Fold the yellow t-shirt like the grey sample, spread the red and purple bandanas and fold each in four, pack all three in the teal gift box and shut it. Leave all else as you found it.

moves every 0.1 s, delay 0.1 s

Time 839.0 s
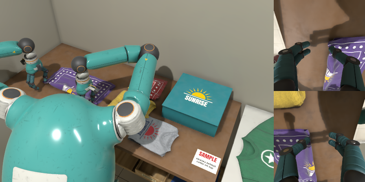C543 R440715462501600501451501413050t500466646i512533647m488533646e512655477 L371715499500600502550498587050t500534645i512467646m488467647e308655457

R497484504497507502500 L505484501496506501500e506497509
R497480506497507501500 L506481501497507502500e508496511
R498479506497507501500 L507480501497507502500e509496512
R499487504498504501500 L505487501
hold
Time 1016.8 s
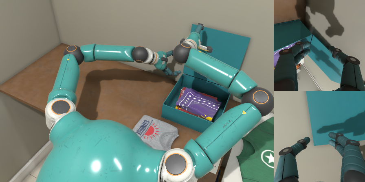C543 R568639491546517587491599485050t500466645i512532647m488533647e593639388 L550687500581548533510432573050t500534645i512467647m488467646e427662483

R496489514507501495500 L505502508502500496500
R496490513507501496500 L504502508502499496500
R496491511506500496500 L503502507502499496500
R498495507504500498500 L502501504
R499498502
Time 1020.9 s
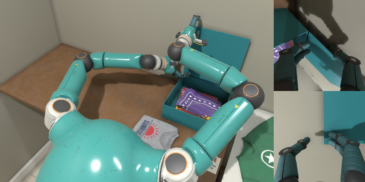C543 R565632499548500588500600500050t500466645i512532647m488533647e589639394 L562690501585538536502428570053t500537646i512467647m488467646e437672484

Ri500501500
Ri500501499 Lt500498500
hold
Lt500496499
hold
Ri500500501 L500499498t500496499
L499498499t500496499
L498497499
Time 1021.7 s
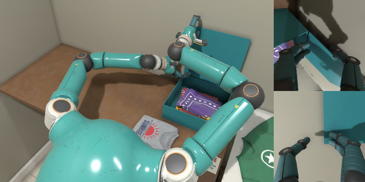C543 R566632499548500588500600500050t500466645i512533646m488533647e589639394 L562689500585538536503428570052t500536646i512467647m488467646e437672484

L497496500t500497500
L495496501
L492496502501500501500
L490496503
L489496504t500501500e488494501
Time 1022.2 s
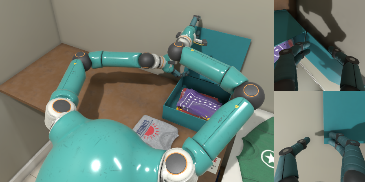C543 R566632499548500588500600500050t500466645i512533647m488533647e589639394 L559687500585538536503428569048t500532645i512467647m488467646e435670484

L485497505t500502500e483494501
L480497505e480494500
L477495505e478492499
L475496505499500501500
L474498503498501503500
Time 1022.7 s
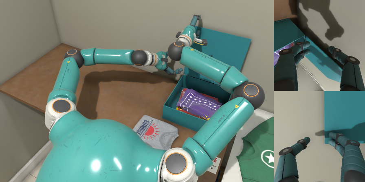C543 R566632499548500588500600500050t500466645i512533647m488533647e589639394 L550685503585538536503428569050t500534645i512467647m488467646e425667484

L474496501498501504500
L473496498497500505500
L471496496497500506500
L470496495498501505500
L469497493498501505500
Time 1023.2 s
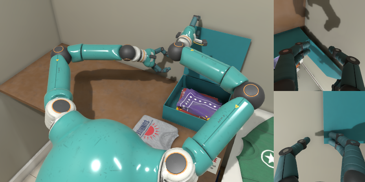C543 R566632499548500588500600500050t500466645i512533647m488533647e589639394 L535683503582546534509431572050t500534645i512467647m488467646e412661482

L469497491497500505500e475486490
L469497490497500505500
L469498489497501505500
L470497488498501504500
L472498487498500504500
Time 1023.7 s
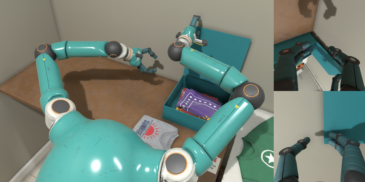C543 R566632499548500588500600500050t500466645i512533647m488533647e589639394 L518682498578555530516436575050t500534645i512467647m488467646e397655476

L472499487498500504500
L474498488498501504500
L476499489498501503500
L479499489498500503500
L481499490
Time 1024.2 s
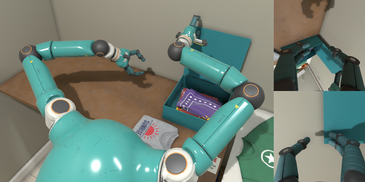C543 R566632499548500588500600500050t500466645i512533647m488533647e589639394 L503681491574561528520440577050t500534645i512467647m488467646e385652468

L489499494
L496500498499500501500
hold
hold
R498499496499500500500 Le501505501
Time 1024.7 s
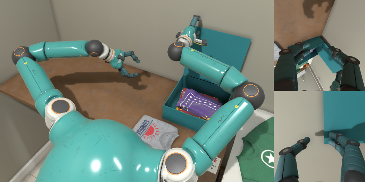C543 R566632499548500588500600500050t500466645i512533647m488533647e589639394 L497681488573563527521442578050t500534645i512467647m488467646e380651465

R496499493498500500500
R495500491498500501500 L500500500
R494499490498500501500
R494501489497500502500
R494501489497500502500
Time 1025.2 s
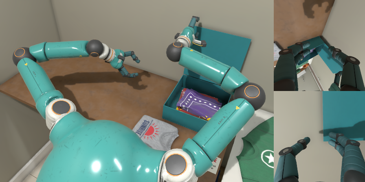C543 R564632495548503588499600497050t500466645i512533647m488533647e589639393 L497681488573563527521442578050t500534645i512467647m488467646e381652465

R493502488497500501500
R493502487497500501500
R493502487497500502500
R493503487497500502500
R492504486496500502500
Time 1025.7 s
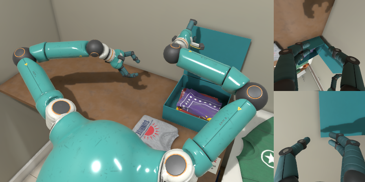C543 R560633488547510587496600492050t500466645i512533647m488533647e589637391 L497681488573563527521442578050t500534645i512467647m488467646e381652465

R492505485496500502500
R492505485496501502500
R491506485496500502500
R491508484496500502500
R492508484496501503500
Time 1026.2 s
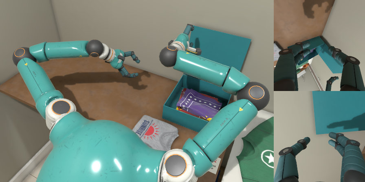C543 R555636480547517587492598485050t500466645i512533647m488533647e589635389 L497681488573563527521442578050t500534645i512467647m488467646e381652465

R491509484495500503500
R491510484495500502500
R492511484496500502500e499496497
R492512485496500503500
R492513485495500503500
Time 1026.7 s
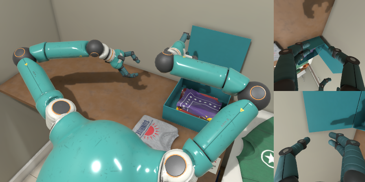C543 R550642471546526585487596477050t500466645i512533647m488533647e589634388 L497681488573563527522442578050t500534645i512467647m488467646e381652465

R492514485495500502500
R492515486495500502500
R492516487495500503500
R493516487495500503500
R493517487495500502500
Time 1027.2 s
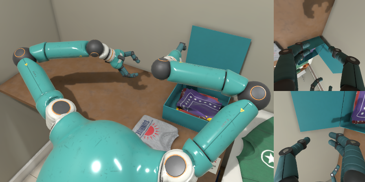C543 R546650463544536582483593468050t500466645i512533647m488533647e589634389 L497681488573563527521442578050t500534645i512467647m488467646e381653465

R494517488496501502500
R494517489496501503500
R494518490495500503500
R495518491495500502500e499501502
R495518491496500502500e498496499
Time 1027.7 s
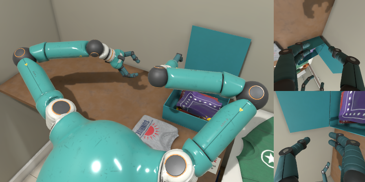C543 R542659456543545578478589461050t500466645i512533647m488533647e589635390 L497681488573563527521442578050t500534645i512467647m488467646e381653465

R495518492496500502500e498492497
R496517493496500502500
R497517494496500502500
R498518495496500502500
R498517495496500502500
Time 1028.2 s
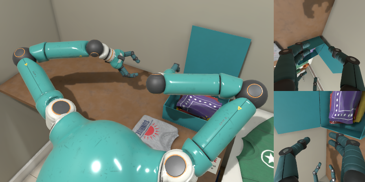C543 R540669452541552575475585454050t500466645i512533647m488533647e588634391 L497681488573563527521442578050t500534645i512467647m488467646e381652465

R498516495497500502500
R498516496497500502500
R498515497497500502500
R498514497497500502500
R499513498497500501500
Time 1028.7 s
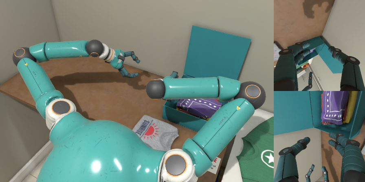C543 R539678450539558572472582449050t500466645i512533647m488533647e588638393 L497681488573563527521442578050t500534645i512467647m488467646e381652465

R499512498497500501500
R499511499498500501500
R499510499498500501500
R499506499
hold
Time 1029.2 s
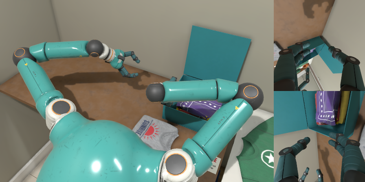C543 R538685449538562569470578445050t500466645i512533647m488533647e589641395 L497681488573563527521442578050t500534645i512467647m488467646e381652465

hold
R502495502501500500500 L505501502500500499500t500504500i500496500m500496500
R503490504503500499500 L510502504500500497500
R503486505504500498500 L513502505500500496500
R503485506504500498500 L514502506500500496500i500498500
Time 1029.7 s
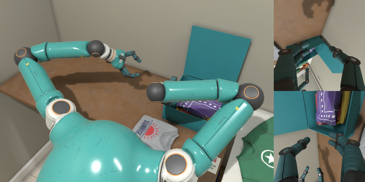C543 R539683449538561570471579447050t500466645i512533647m488533647e589640394 L500681489574562527520441578055t500537645i512465647m488465646e382653466

R504484507504500498500 L515502507500499496500
R505483507504500498500 L517503507500499495500
R505481508505500497500 L519503507500499494500
R505480509505500497500e500491493 L520503507500500494500
R506480511505500497500 L521503507500500494500
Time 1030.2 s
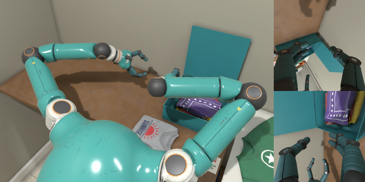C543 R541674453541553574474585453050t500466645i512533647m488533647e589638392 L509682492579555528514440579057t500538645i512463647m488463646e388656471

R507479511506500497500 L521503507500499494500
R508479512506500497500 L522503507500499493500e516507509
R508478513506500497500 L523504507500499493500e517507509
R508478515507500496500 L524504506500499493500
R508479515507500496500 L524504507500499493500
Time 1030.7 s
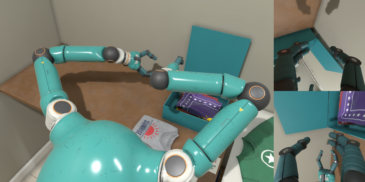C543 R545662460543543579479590462050t500466645i512533647m488533647e589634389 L521684496585545529506439579057t500538645i512463647m488463646e397660476

R509479515507500497500 L524503506500499493500
R509479516507499497500 L524502505500499493500
R510480517506499496500 L523503505500499494500
R510481518506500496500 L523503505500500494500
R510481518506500497500 L523503504500500494500
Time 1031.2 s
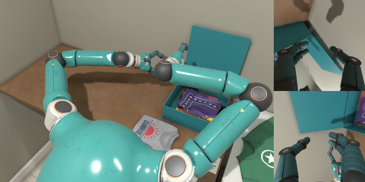C543 R550650469545530584486595474050t500466645i512533647m488533647e590634387 L534686499589534530497439579057t500538645i512463647m488463646e407669481

R510482518506500497500 L522503503500499495500
R511484517506500497500 L521503503500499495500e519514503
R510485517506500497500 L520502503499499495500
R509486517505500497500 L519502502499499495500
R508487517505500498500 L517502501500500496500
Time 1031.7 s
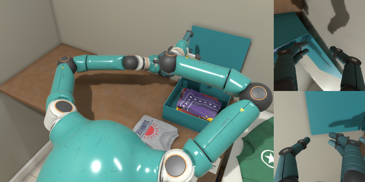C543 R556640479547518586491598485050t500466645i512533647m488533647e590634388 L546687501592526530491440579057t500538645i512463647m488463646e418677483

R508488515505499498500 L515502501500500497500
R508489514504499498500 L514501501500499496500
R508490512504500498500 L513502501
R506492511503500498500 L511502501500500498500
R503496506 L507500500500500498500
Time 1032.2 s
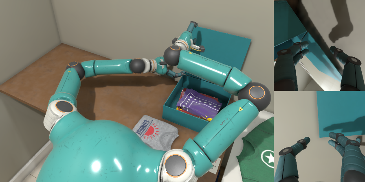C543 R560634487548509588495600493050t500466645i512533647m488533647e590635389 L555688502593520531486441579057t500538645i512463647m488463646e426685484

R501499502
hold
hold
hold
L502500499
L504500498
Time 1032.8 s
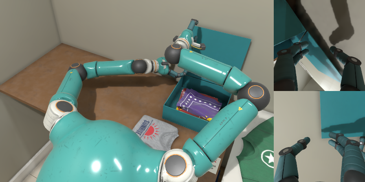C543 R561633489547507588497600494050t500466645i512533647m488533647e590635389 L557688502593518531485441579057t500538645i512463647m488463646e428687483

L505500498
L505500498
L505500497e506500500
L505501497e505500500
L505501497e505500500
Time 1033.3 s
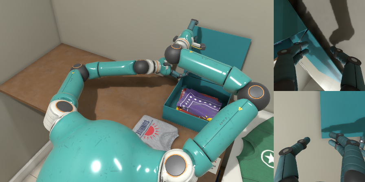C543 R561633489547507588496600494050t500466645i512533647m488533647e590636389 L559688501593518531485441579057t500538645i512463647m488463646e430687483

L505500498e505500500
Re499497498 L505500498e505502499
L505500497e505502499
L505500497e504500500
L504501497
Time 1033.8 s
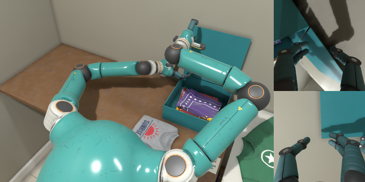C543 R561632489548507588497600494050t500466645i512533647m488533647e590635389 L562688499593518531485441579057t500538645i512463647m488463646e433688483

L502501497
L500499496
L498500496
L498500496
L498500497
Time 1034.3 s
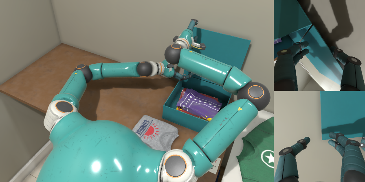C543 R561632489547507588497600494050t500466645i512533647m488533647e589635389 L563688498593518531485441579057t500538645i512463647m488463646e434688483

L498500497
L498500497
L499500498
hold
hold
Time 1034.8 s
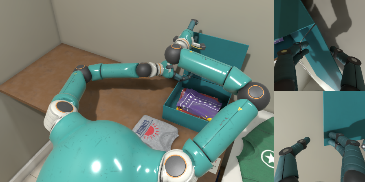C543 R561633489547507588496600494050t500466645i512533647m488533647e590635389 L562688496593518531485441579057t500538645i512463647m488463646e433689483

R500500499 L496500502
R499500499 L492499504
L491499505
R499500500501500500500 L491499504
L490499505
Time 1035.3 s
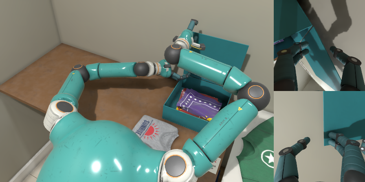C543 R561632488548507588496600494050t500466645i512533647m488533647e590635389 L559688497593518531485441579057t500538645i512463647m488463646e430688483

L490499506e489494501
L490499506e489493501
L489499505e489495500
R499500497499500500500 L489499505e488496500
R497501494498500501500 L489498506e489496500
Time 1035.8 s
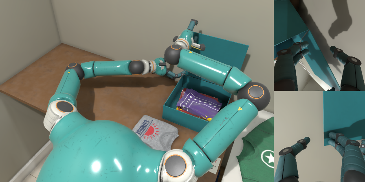C543 R561633488548507588496600494050t500466645i512533647m488533647e590635389 L553687500593518531485441579057t500538645i512463647m488463646e424686483

R496501492498501501500 L489499506e488495500
R495501491497501501500 L488498506
R494503491497500502500 L487498506501501502500
R494503490497500502500 L487498505502501505500
R494503489497500502500 L486497504502501507500
